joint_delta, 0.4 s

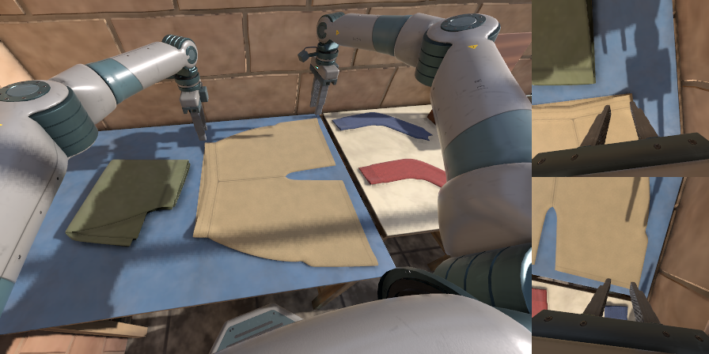R joints 101 40 -113 56 -74 81 -69, 751 -444 106, -1 0 -100, 99 -12 -1, 44. L joints 91 0 -95 46 94 -87 -57, 764 -9 90, 0 0 -100, 98 -21 0, 44. Torso joints 646. Base. Head -19 50. Camera 130 -27 565, 60 -21 -77, -32 -95 0

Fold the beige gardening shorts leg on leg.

R452481502432502469489500 L475468498437486517471500 B500500500
